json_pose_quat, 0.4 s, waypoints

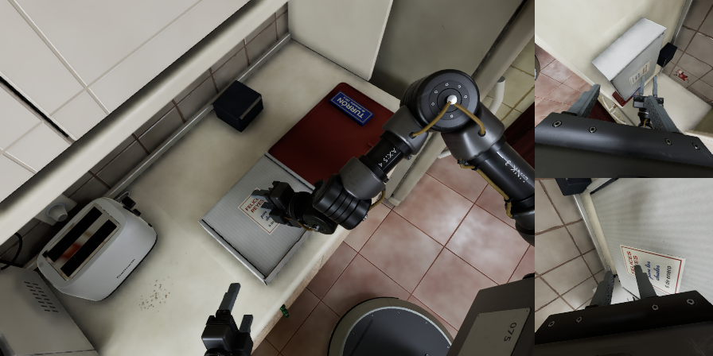R 648 -49 133, 78 13 -61, -62 3 -78, 36. L 523 172 181, 35 -72 -60, 54 -37 75, 80. Base. Camera 399 145 908, 32 -29 -90, -79 -61 -8
{"right": {"position": [0.648, -0.049, 0.133], "rotation": [0.354, -0.644, 0.626, -0.262], "gripper": 0.036}, "left": {"position": [0.523, 0.172, 0.181], "rotation": [0.445, 0.826, 0.344, 0.028], "gripper": 0.080}, "base": [0.000, 0.000, 0.000]}

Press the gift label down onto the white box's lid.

{"right": {"position": [0.677, -0.050, 0.125]}, "left": {"position": [0.523, 0.171, 0.181], "rotation": [0.444, 0.826, 0.345, 0.028]}}
